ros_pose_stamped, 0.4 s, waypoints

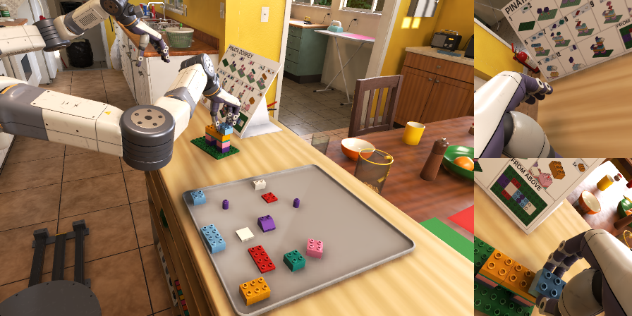R 656 -304 102, 1 1 -100, 100 -10 1, 27, tips 15 25 124, 24 67 125, 6 66 125, -10 43 56, -22 42 51. L 624 32 248, 0 0 -100, -100 0 0, 96, tips 15 12 123, 21 -106 124, 4 -106 125, -13 -107 122, -28 -104 102. Camera 29 -944 495, 64 59 -50, 69 -72 4
right_pose: {position: {x: 0.6563, y: -0.3038, z: 0.1019}, orientation: {x: -0.741, y: -0.672, z: -0.005, w: 0.000}}
right_gripper: {position: 0.0269}
right_thumb: {thumb_x: 0.0153, thumb_y: 0.0246, thumb_z: 0.1241}
right_index: {index_x: 0.0235, index_y: 0.0666, index_z: 0.1251}
right_middle: {middle_x: 0.0062, middle_y: 0.0664, middle_z: 0.1253}
right_ring: {ring_x: -0.0098, ring_y: 0.0432, ring_z: 0.0557}
right_little: {little_x: -0.0219, little_y: 0.0422, little_z: 0.0506}
left_pose: {position: {x: 0.6241, y: 0.0317, z: 0.2479}, orientation: {x: 0.708, y: -0.707, z: 0.000, w: 0.000}}
left_gripper: {position: 0.0960}
left_thumb: {thumb_x: 0.0151, thumb_y: 0.0120, thumb_z: 0.1231}
left_index: {index_x: 0.0211, index_y: -0.1057, index_z: 0.1242}
left_middle: {middle_x: 0.0040, middle_y: -0.1062, middle_z: 0.1253}
left_ring: {ring_x: -0.0125, ring_y: -0.1069, ring_z: 0.1216}
left_little: {little_x: -0.0281, little_y: -0.1044, little_z: 0.1022}

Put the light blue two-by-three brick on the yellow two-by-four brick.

right_pose: {position: {x: 0.6577, y: -0.3037, z: 0.0955}, orientation: {x: -0.733, y: -0.680, z: -0.002, w: -0.005}}
right_gripper: {position: 0.0119}
right_thumb: {thumb_x: 0.0164, thumb_y: 0.0379, thumb_z: 0.1209}
right_index: {index_x: 0.0226, index_y: 0.0599, index_z: 0.1233}
right_middle: {middle_x: 0.0060, middle_y: 0.0595, middle_z: 0.1231}
right_ring: {ring_x: -0.0099, ring_y: 0.0434, ring_z: 0.0556}
right_little: {little_x: -0.0213, little_y: 0.0414, little_z: 0.0510}
left_pose: {position: {x: 0.6242, y: 0.0320, z: 0.2478}, orientation: {x: 0.708, y: -0.707, z: 0.000, w: 0.000}}
